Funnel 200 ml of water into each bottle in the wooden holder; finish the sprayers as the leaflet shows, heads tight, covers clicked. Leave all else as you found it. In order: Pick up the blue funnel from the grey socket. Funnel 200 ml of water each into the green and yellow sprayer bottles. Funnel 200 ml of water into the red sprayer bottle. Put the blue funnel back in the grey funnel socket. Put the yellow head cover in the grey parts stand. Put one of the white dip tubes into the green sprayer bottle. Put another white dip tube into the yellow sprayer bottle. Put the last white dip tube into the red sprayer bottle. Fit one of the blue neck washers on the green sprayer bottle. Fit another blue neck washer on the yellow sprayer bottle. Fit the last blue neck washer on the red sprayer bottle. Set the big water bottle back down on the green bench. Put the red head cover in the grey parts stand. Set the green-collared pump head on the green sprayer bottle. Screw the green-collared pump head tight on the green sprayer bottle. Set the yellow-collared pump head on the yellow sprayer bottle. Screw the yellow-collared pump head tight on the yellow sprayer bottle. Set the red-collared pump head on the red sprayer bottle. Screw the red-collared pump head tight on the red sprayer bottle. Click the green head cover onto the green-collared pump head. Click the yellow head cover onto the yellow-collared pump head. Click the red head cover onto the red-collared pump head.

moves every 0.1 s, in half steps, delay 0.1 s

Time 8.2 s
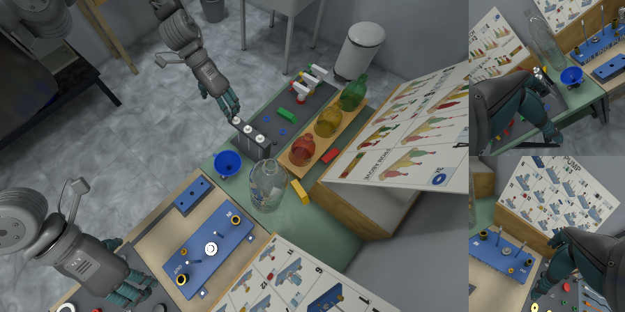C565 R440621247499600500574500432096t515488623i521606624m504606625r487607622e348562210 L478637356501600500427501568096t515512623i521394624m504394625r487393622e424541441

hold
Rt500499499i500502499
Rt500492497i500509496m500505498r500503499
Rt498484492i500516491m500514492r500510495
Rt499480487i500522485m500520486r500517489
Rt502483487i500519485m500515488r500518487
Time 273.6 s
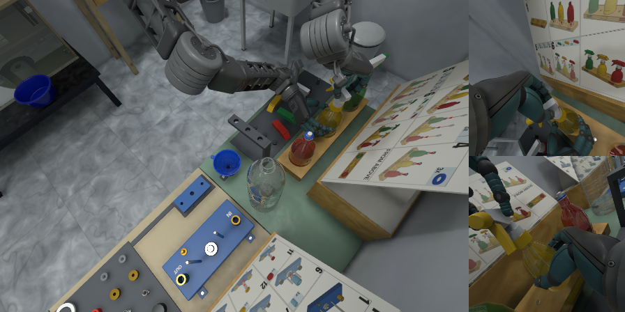C565 R565658352591537480478500402063t515507625i521584625m504586625r487583621e472586344 L566624351502600501404502471015t515469625i523437625m506440626r490459566e557571432

Li500504500m500501499
Li500504500
Li500505500
L498500501500504500500t501490497i500503499m499506498
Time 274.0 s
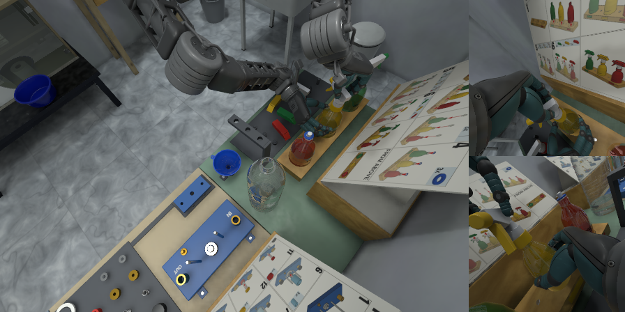C565 R565658352591537480478500402063t516507625i521584625m504586625r487583621e472586344 L567624351502600501404502471014t515470625i523441626m507441625r490459566e557571432

L498500501501526502500t502474491i498510496m499513495r500500497
L500502500501552502500t504461482i497517492m498519491
L503502501501566502500t505459479i496520490m499520489r500500497
L500500500501570502500t503459479i496521490m497519489r500500497
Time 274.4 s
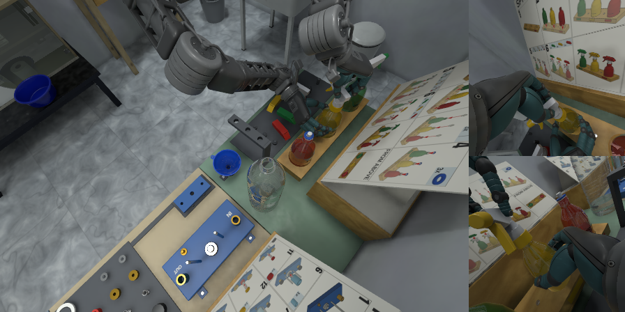C565 R564658351591537479478500402063t516507625i521584625m504586625r487583621e472586344 L567624350502600501400502494010t518468625i524441625m509444625r490459563e566571438

L497500499501570502500r500500497
L500500500501568502500i501523490m499518490
L500500500501568502500t499461479i504523490r500500497
L500500500501568502500
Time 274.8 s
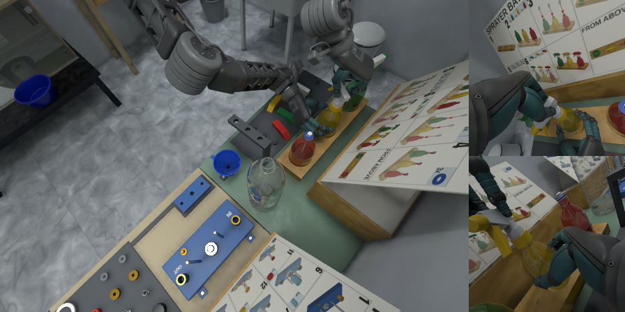C565 R564658351591537479478500402063t516507625i521585625m504586625r487583621e472586344 L567624350502600501409501542008t522466624i522440626m506447624r490459560e576571448

L497502499501568502500t495460479i496522490m499516491r500499497
L498502501501568502500e535496544
L498500501501570502500
L498500501501566502500t494460479r500499499
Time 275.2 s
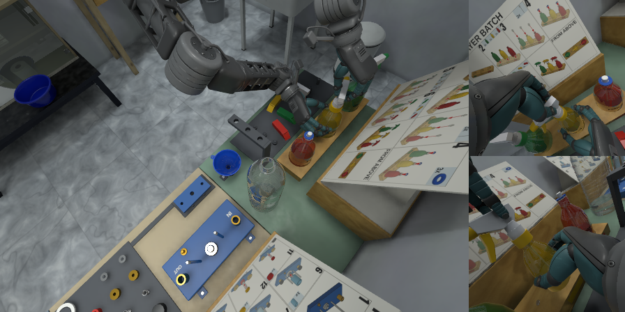C565 R564658351591537479478500403063t517507625i521585625m504586625r487583621e472587344 L566624350502600502434500575009t521467624i523440626m507446625r490459557e581570454

L497500499499550503500
L499500498499534503500
L500500500501526502500t493460478r500499499
L500500500501524502500
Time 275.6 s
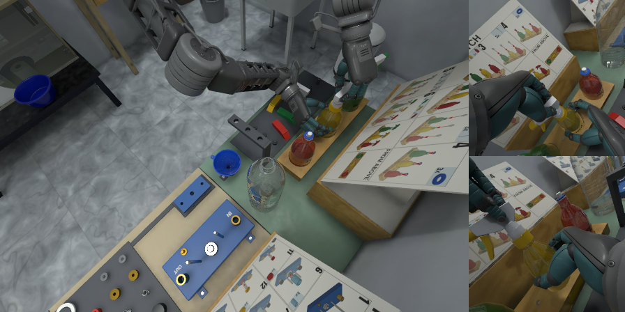C565 R564658351591537479478500403063t516507625i521585625m504586625r487583621e472587344 L566624350502600501468500595009t521467624i524440626m507446625r490458556e585572460

L500500500501522502500
L500500500501526502500t493460479i496521491
L498500501501542502500e504502509
L498500501501556502500
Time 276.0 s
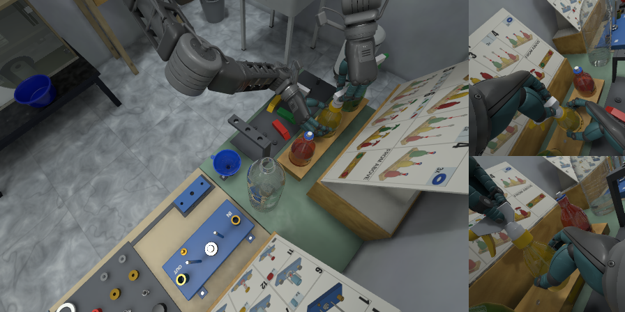C565 R564658352591537479478500403063t516507625i521585625m504586625r487583621e472587344 L566624350502600501485499599009t519467624i522441625m507445625r490457556e586572462

L500500500501550502500t492461479i499522490
L500500500500534500500
R500500500500500500500 L500500500500500500500t489460478i498523489m498515491
Rt498527496 Li494519492m498512493
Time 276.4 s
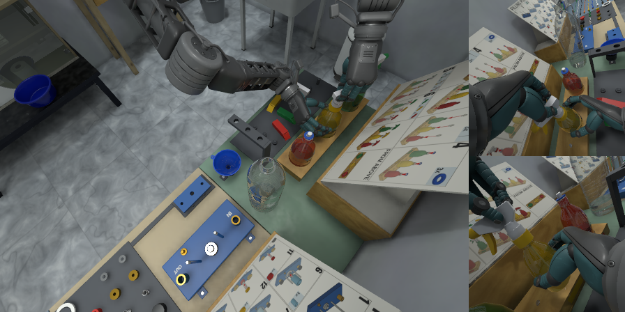C565 R564658351591537479477500403063t517507625i521585625m504585625r487583621e473587345 L566624350502600501513499599009t524468625i526440626m507448624r490457556e586574462

hold
Li495520492
hold
Rt497525497i500487499 Li496521490
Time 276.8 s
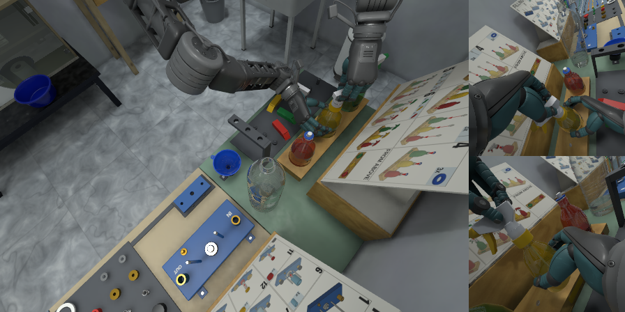C565 R564658351590537478476500403064t517507625i521585625m504585625r487583621e473587345 L566624350502600501508499600009t522468624i524440626m507447624r490457556e586573462

Rt498512500i500494500m500496500r500498500
Rt500499500i500501500m500501500r500501500
Rt500498500i500502500m500502500r500502500 Li499522490
Rt500496500i500504500m500505500r500505500
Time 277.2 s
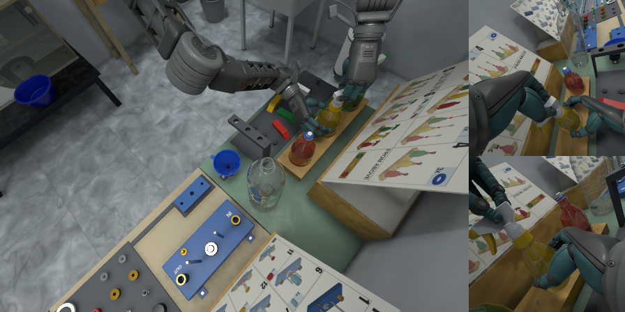C565 R564658351590537478477500403066t517505625i520586625m504586625r487584621e473587345 L566624350502600501508499600009t521467624i520441625m507446625r490457556e586573462

Rt500490500i500512500m500512500r500512500
Rt499486499i500516499m500516500r500517500 Lt494461479m498518490
Rt499491500i500511500m500511500r500513500 Lt500462480i500518491m497522488
Rt498497500m500504500 Lt507463482i501514493m497524487
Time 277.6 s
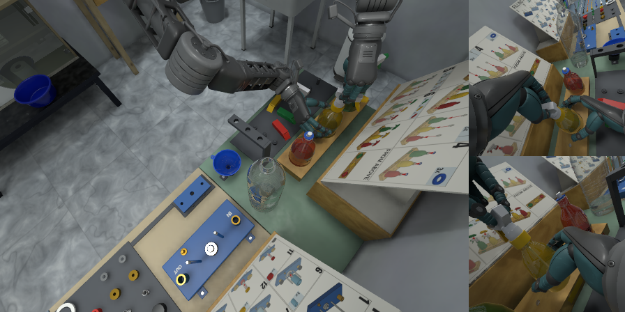C565 R564658351591537479477500403093t517493624i521601625m504600625r487599621e473587345 L566624350501600500509499600008t502466622i519447623m506441626r490457556e586574462

hold
Ri500498500 Lt513462483i502514494m498525487
Lt514462483i500507497m497525486
Lt515462482
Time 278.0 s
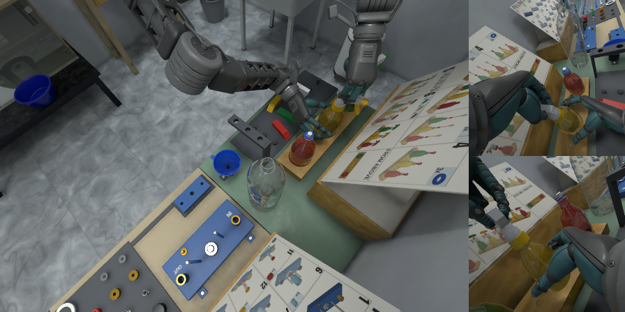C565 R564658351591537479477500403094t515492624i521601626m504602625r487602621e473587345 L566624350501600500509500600006t500467622i520450622m507441626r490457556e586574462

Lt517461482i501508496
Lt517461481i499506497m497525485
hold
Lt517460480
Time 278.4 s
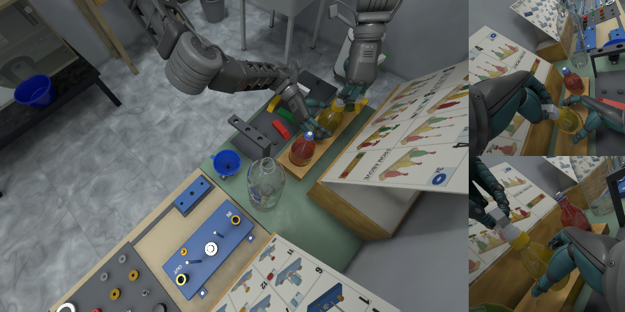C565 R564658351591537479477500403094t515492624i521601625m504602625r487602621e473587345 L566624350501600500509499600007t504467623i522449623m507442626r490457556e586574462

L502498499500492500500
L506498500501478502500
L508496499501460504500t514460480i498512495
L508496499501444504500
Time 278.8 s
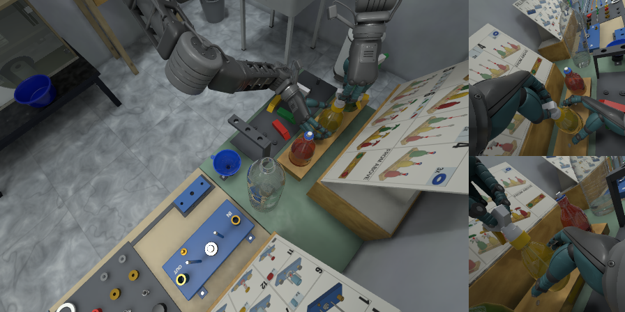C565 R564658352591537479477500403094t515492624i521601625m504602625r487602621e473587345 L567624350500600501499499600009t509467624i523445624m506442626r490457556e586573462

L504498500501436502500e493480483
L501500502502434499500t512459479
L501500502501444497500
L499502503500458500500
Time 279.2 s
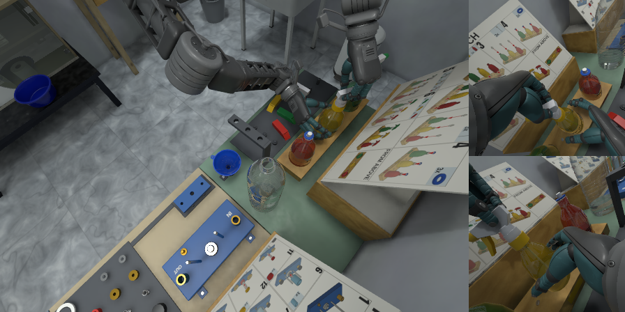C565 R564658352591537479477500403094t515492624i521601625m504602625r487602621e473587345 L568624350498600501461498592010t512468624i523444624m506443625r490457556e585571460

L501502502500474500500i498515493
hold
L500502500502496499500
hold
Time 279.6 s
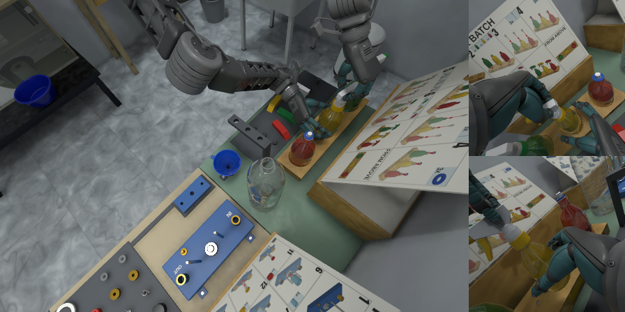C565 R564658351591537479477500403094t515492624i521601625m504602625r487602621e473587345 L568624350498600500442499582010t513468624i525443624m506443625r490457556e583571457

hold
Lt510460480i496514494m498522486
Lt505480494i498507498m499511495
R496498501 L501500502t500501500i501500500m499500500
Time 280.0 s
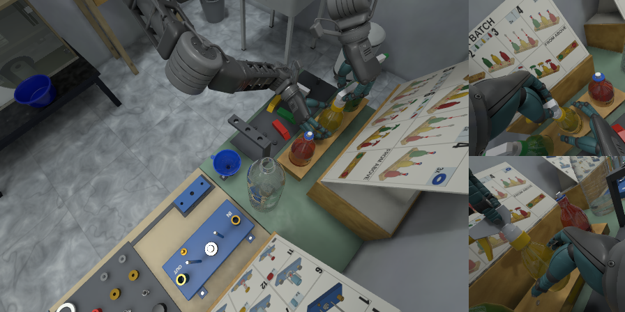C565 R564658351591537479477500403094t515492624i521601625m504602625r487602621e473587345 L567624350498600500442499582010t514468624i524443624m507443625r490457556e583570457

R491496499 L501498502t500502500i501498500m500498500
R483492500 Lt500504500i501496500m500496500
R465486505 L500496500t501509499i501488500m500487499r500501503
R449478514 L499490498t501511499i499484500m500485499r500501505
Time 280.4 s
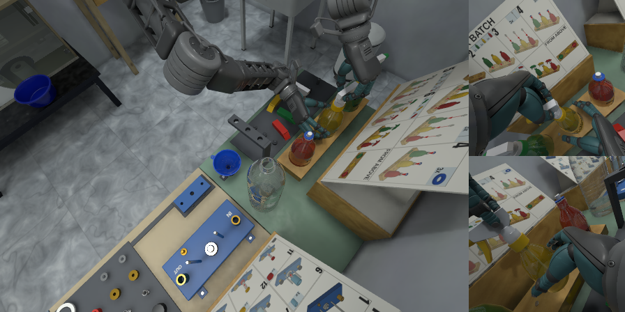C565 R562657352591537479477500403094t515492624i521601625m504602625r487602621e470585343 L568624350498600501442498582017t513472625i525440625m506440626r490457556e583570457

R446460528500506500500 L497484499t501507500i499488501m500489500r500501505
R456442541500512500500 L499476503500502500500t501502500i498496500m500496500r500501506
R472424554501520502500 L501462513500508500500r500501505
R484416562501524502500 L503452529500516500500t500498500i499501500r500501504
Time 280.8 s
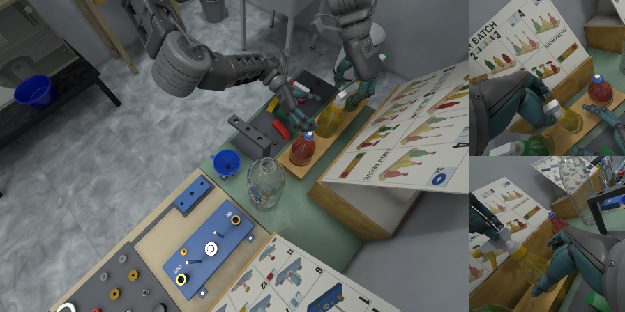C565 R552647358589537474472500404094t515492624i521601625m504602625r487602621e468582341 L567620350498600501443498582038t515480624i524427625m506427625r490459563e584568458

R489416565500526500500e547480522 L501472562500534500500t500499500
R492424561502524499500e575442537 L498502591500552500500r500501501
R494436550500520500500e591396550 L501532610500564500500
R495452536498514501500e580386556 L505544610500568500500e524516577
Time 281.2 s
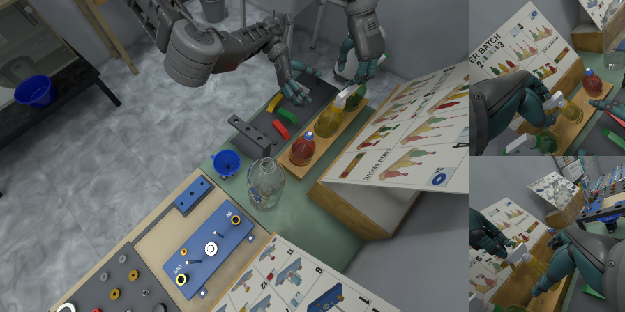C565 R549633368584538461458500409094t515492624i521601625m504602625r487602621e476577345 L567615361499600501462499593037t515479624i524427625m506428625r490459565e590568470

R496472517498510501500e548426539 L510558606500570500500e526520619
Re517472515 L511562603499570503500
L515568604499570503500
R501502502 L516568599499570503500
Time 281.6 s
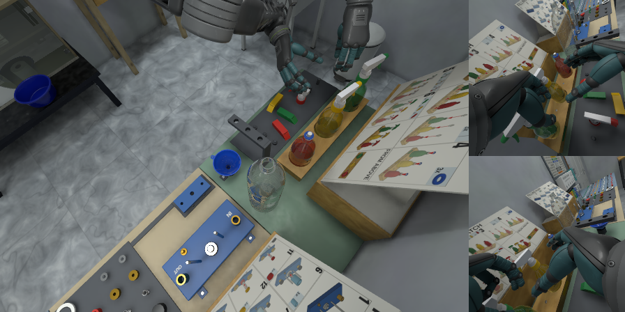C565 R548626372581538455452500412094t515492624i521601625m504602625r487602621e487561352 L569626383500600501510499600037t515479624i523427625m506428625r490460566e596572494

L515566597501568502500
L514564594500564500500
L511552577500552500500
L510538556501538502500
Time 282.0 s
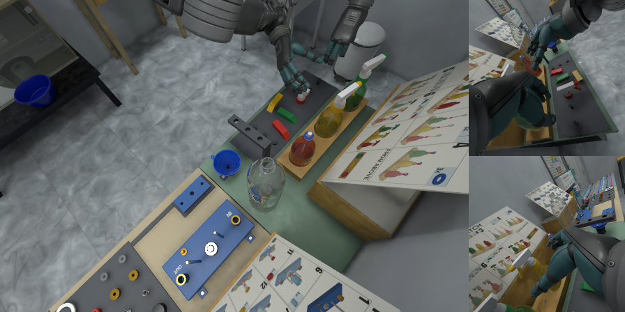C565 R548626372581538455452499412094t515492624i521601625m504602625r487602621e487562352 L572640405501600500558500581037t515479624i523427625m506428625r490460566e595579512

L506520530501522502500
hold
hold
hold
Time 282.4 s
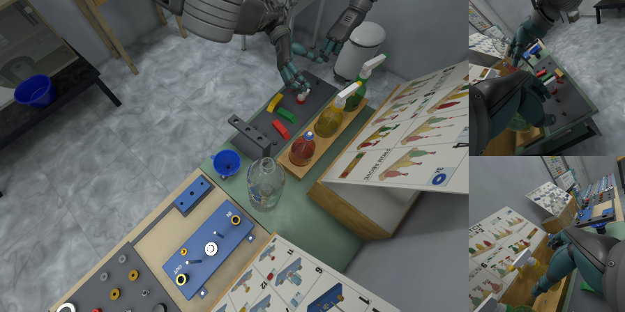C565 R548626372581538455452499412094t515492624i521601625m504602625r487602621e487562352 L573644411500600500569500573037t515479624i523427625m506428625r490460566e594580514

B500497500
B500486500
B500469500
B500454500
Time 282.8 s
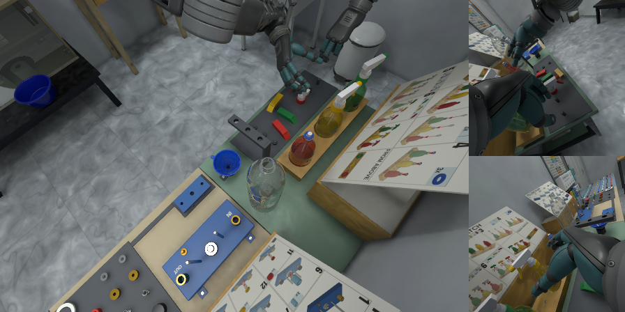C565 R546626371581538455452500413094t515492624i521601625m504602625r487602621e484562348 L572644409500600500568499573037t515479624i523427625m506428625r490460566e591580510

L493502492 B499445500
B499444501
B500449501
B500461500
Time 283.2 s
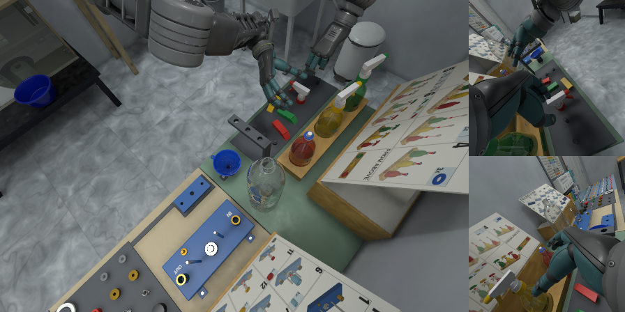C565 R530626354581538455452499412094t515492624i521601625m504602625r487602621e469562332 L556644392500600500568500573037t515479624i523427625m506428625r490460566e575580494

B499478500
hold
hold
hold
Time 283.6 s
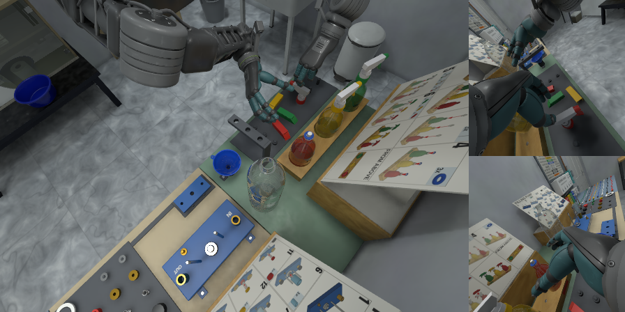C565 R525626348581538455452499412094t515492624i521601625m504602625r487602621e465562328 L550644386500600500568500573037t515479624i523427625m506428625r490460566e571580490

hold
hold
hold
hold
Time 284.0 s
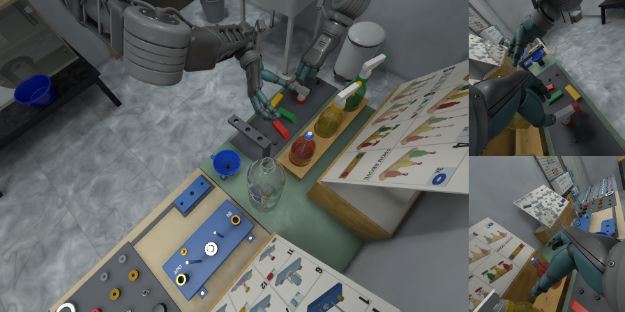C565 R525626349581538455452499412094t515492624i521601625m504602625r487602621e465562329 L551644387500600500568500573037t515479624i523427625m506428625r490460566e571580490

hold
hold
L500522500t500496500i500505500m500504500
L499544498
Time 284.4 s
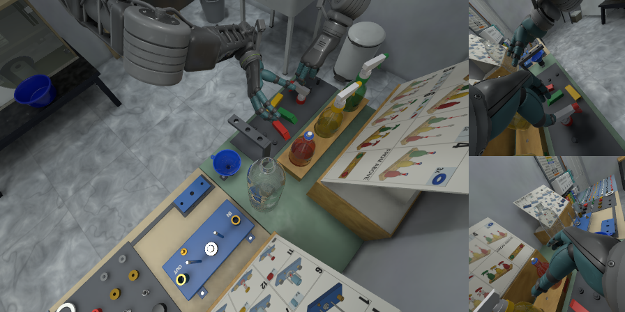C565 R525626349581538455452499412094t515492624i521601625m504602625r487602621e465562328 L551644387500600500568500573037t515479624i523428625m506428625r490460566e571580490

L499560496t500496500i500505500m500504500
L499560496498502501500t500496500i500505500m500504500
L499554498i500505500m500504500
L500544500t500497500i500505500m500504500
